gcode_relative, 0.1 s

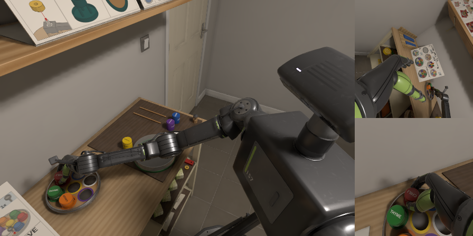R 731 -329 55, 59 11 -80, 18 -98 0, 40, tips 15 19 124, 24 74 125, 7 74 125, -10 43 56, -22 42 51. L 393 306 299, 45 -89 -9, -84 -45 30, 96, tips 15 12 123, 21 -106 124, 4 -106 125, -13 -107 122, -28 -104 102. Base. Camera 404 241 795, -19 -74 -64, -98 21 4

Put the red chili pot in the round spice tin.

T1 G91 G1 X0.6 Y0.2 Z-0.4 A0.0 B0.0 C0.0 S25.2
